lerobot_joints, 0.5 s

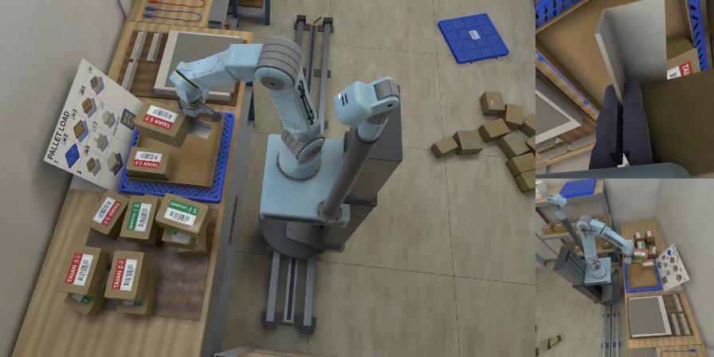R joints -39 10 -50 125 2 57 -23, 418 -20 306, 4 9 -99, 25 96 10, 2. Torso joints 591. Base. Camera 118 622 1391, 4 -39 -92, -99 -10 0
{"j1.pos": -38.7, "j2.pos": 9.6, "j3.pos": -49.6, "j4.pos": 124.7, "j5.pos": 2.0, "j6.pos": 57.5, "j7.pos": -22.7, "grip.pos": 3, "t1.pos": 591.4, "forward.pos": 0.0, "left.pos": 0.0, "turn_left.pos": 0.0}

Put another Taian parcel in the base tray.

{"j1.pos": -13.8, "j2.pos": 23.2, "j3.pos": -42.1, "j4.pos": 122.8, "j5.pos": 16.2, "j6.pos": 52.5, "j7.pos": -60.9, "grip.pos": 0, "t1.pos": 591.4, "forward.pos": 0.0, "left.pos": 0.1, "turn_left.pos": 0.0}
